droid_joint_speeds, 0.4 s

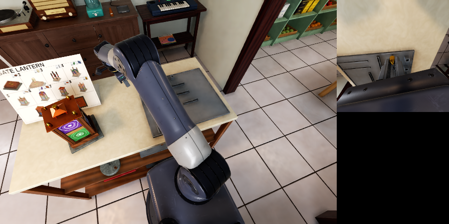R joints -19 60 51 -13 71 -80, 641 158 145, 5 -20 -98, 97 23 0, 15. Torso joints 535. Base. Camera 8 132 757, 52 -18 -84, -33 -94 0

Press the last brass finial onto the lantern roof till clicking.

[0.00, 0.00, 0.00, 0.00, 0.00, 0.00, 1.00, 0.000, -0.003, 0.183, 0.000]
